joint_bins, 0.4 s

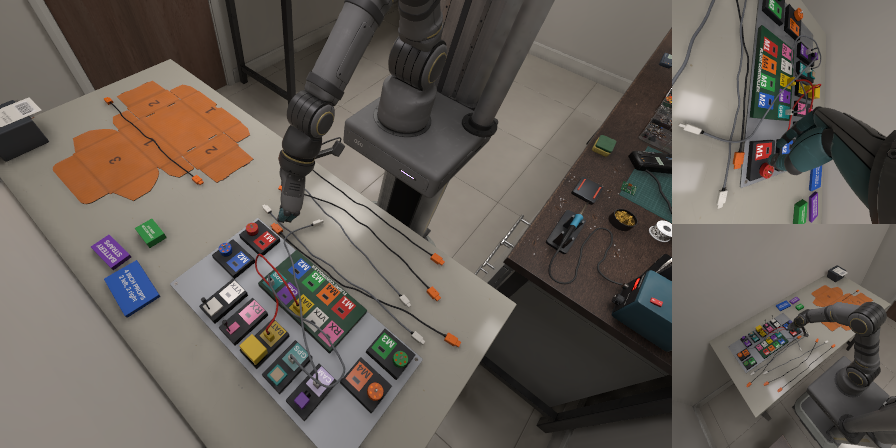R joints -1 16 0 121 3 17 -51, 474 4 115, 2 -43 -90, 73 62 -29, 5, tips 12 27 105, 13 52 105, 6 37 63. Torso joints 577. Base. Camera 747 357 696, -45 -36 -82, -67 74 5

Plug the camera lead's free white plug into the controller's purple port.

172 168 143 83 190 211 71 17 128 128 128 128 128 128 128 128 128 128 128 128 128
